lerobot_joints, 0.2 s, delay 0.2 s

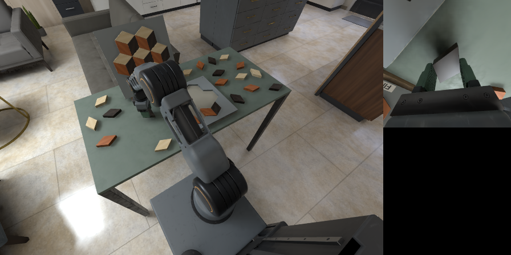R joints -3 48 81 0 50 -57, 601 30 886, 1 0 -100, -87 50 0, 51. Torso joints 513. Base. Camera 1 128 1530, 48 -31 -82, -54 -84 0
{"j1.pos": -3.1, "j2.pos": 48.1, "j3.pos": 81.1, "j4.pos": 0.1, "j5.pos": 50.4, "j6.pos": -56.8, "grip.pos": 54, "t1.pos": 512.7, "forward.pos": 0.0, "left.pos": 0.0, "turn_left.pos": 0.0}

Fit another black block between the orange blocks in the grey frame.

{"j1.pos": 2.3, "j2.pos": 38.9, "j3.pos": 91.3, "j4.pos": 0.3, "j5.pos": 49.7, "j6.pos": -49.4, "grip.pos": 51, "t1.pos": 512.7, "forward.pos": 0.0, "left.pos": 0.0, "turn_left.pos": 0.0}
